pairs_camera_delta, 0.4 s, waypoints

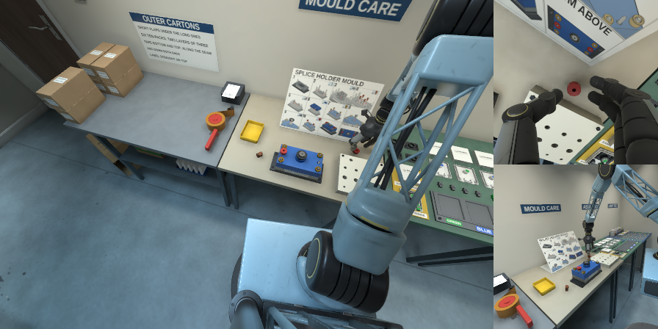R 562 -93 939, 3 51 86, 98 -20 9, 46, tips 0 -36 176, 30 33 178, 0 33 178, -30 122 159. Base. Camera 788, 0 -52 -86

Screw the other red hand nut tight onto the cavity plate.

position x=+0 y=+10 z=+15 rotation rx=+0.5 ry=-0.2 rz=-0.5 grip=-17 thumb thumb_x=+0 thumb_y=+11 thumb_z=+0 index index_x=+0 index_y=-7 index_z=+0 middle middle_x=+0 middle_y=-7 middle_z=+0 ring ring_x=+0 ring_y=+2 ring_z=-2 | base forward=+0 left=+0 turn_left=+0.0
